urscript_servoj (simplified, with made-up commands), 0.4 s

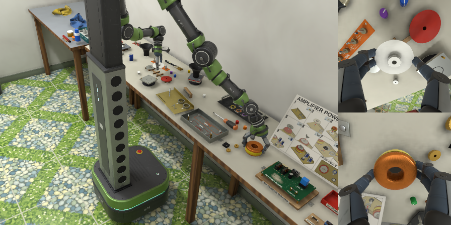R joints 56 33 22 -26 -16 -146, 387 -691 30, 0 0 -100, -39 92 0, 81, tips 0 -49 145, 12 49 147, -12 49 147. L joints 16 -2 83 23 -110 34, 393 268 84, 8 1 -100, -64 -76 -6, 74, tips 0 47 145, 12 -44 146, -12 -44 145. Torso joints 839. Base. Camera -698 -1436 1101, 47 67 -58, 83 -55 4
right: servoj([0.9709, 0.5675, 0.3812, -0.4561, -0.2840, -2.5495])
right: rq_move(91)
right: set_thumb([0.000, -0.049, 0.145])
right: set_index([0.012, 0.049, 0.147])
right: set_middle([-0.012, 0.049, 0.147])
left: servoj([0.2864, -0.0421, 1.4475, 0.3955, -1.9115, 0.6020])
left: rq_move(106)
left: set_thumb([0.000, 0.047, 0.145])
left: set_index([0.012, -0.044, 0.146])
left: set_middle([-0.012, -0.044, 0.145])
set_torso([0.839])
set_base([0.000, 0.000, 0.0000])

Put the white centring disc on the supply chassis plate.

right: servoj([0.9697, 0.5642, 0.3881, -0.4567, -0.2859, -2.5498])
right: rq_move(121)
right: set_thumb([0.000, -0.035, 0.144])
right: set_index([0.012, 0.037, 0.146])
right: set_middle([-0.012, 0.037, 0.146])
left: servoj([0.0145, -0.1590, 1.6560, 0.5618, -1.9030, 0.9588])
left: rq_move(135)
left: set_thumb([0.000, 0.032, 0.144])
left: set_index([0.012, -0.033, 0.145])
left: set_middle([-0.012, -0.031, 0.143])
set_base([0.000, 0.000, -0.0001])
